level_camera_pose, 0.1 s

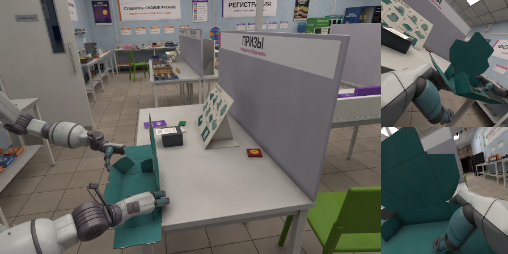R -173 592 714, 10 59 80, 98 -19 2, 80, tips 25 8 153, 30 108 154, 6 109 155. L -368 610 986, 24 39 -89, -97 14 -20, 68, tips 22 -13 153, 29 -101 154, 6 -102 154. Base. Camera 1400, -1 39 92, 100 3 0
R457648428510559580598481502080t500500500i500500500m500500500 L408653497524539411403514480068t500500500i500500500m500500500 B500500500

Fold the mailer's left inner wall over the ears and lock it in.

R458653429513560579597476502065t474511496i500499500m500499499 L409647498507563422400509498068i500499500
